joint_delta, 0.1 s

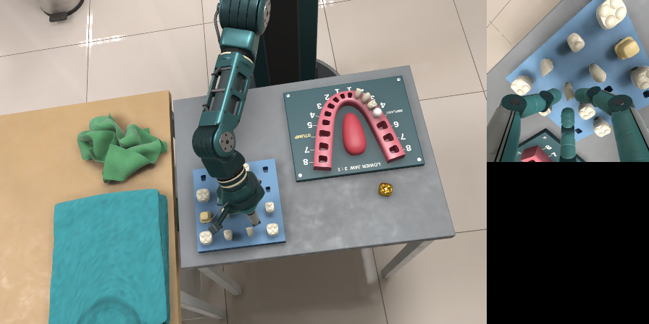R joints 13 27 57 32 -57 126, 572 -66 77, 0 0 -100, -87 -49 0, 22, tips 0 -19 152, 17 10 152, -16 9 153. Torso joints 824. Base. Camera 868 64 1110, -36 -13 -92, -3 99 -12

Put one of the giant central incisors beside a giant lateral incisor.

R499500496501504497501t500499500i500500500m500500500 B500500500
